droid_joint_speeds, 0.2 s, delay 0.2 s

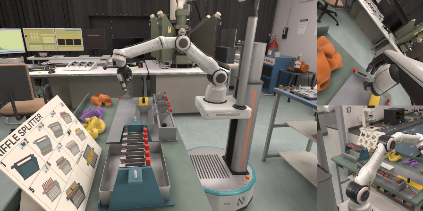R joints -5 43 63 -69 101 60, 727 -76 96, -18 -4 -98, 14 -99 1, 36, tips 21 38 176, 34 95 178, 9 95 178, -14 57 94, -30 55 85. Torso joints 436. Base. Camera 546 1415 509, -5 -94 -35, -100 5 1

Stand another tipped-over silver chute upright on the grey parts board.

[0.03, 0.14, -0.13, -0.01, 0.04, 0.01, 0.73, 0.000, 0.000, 0.000, 0.000, 0.000, 0.000, 0.000, 0.000, 0.000, 0.000, 0.000, 0.000, 0.000, 0.000, 0.000, 0.000, 0.000, 0.000, 0.00]
